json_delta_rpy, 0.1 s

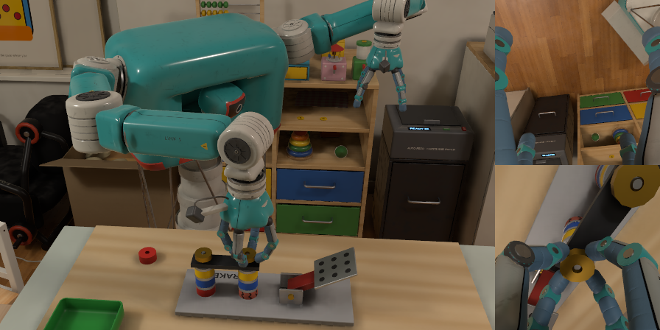R 608 -206 109, -1 0 -100, -62 78 0, 24, tips 0 -19 123, 18 0 123, 0 19 123, -19 0 122. L 353 322 182, 0 0 -100, 0 -100 0, 126, tips 0 73 123, 73 0 123, 0 -73 123, -73 0 123. Camera 1215 -562 684, -75 44 -50, 52 86 -2

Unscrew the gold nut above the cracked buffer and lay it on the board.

{"right": {"rotation": {"roll": 0.0, "pitch": 0.1, "yaw": 11.9}, "grip": 0.07}}
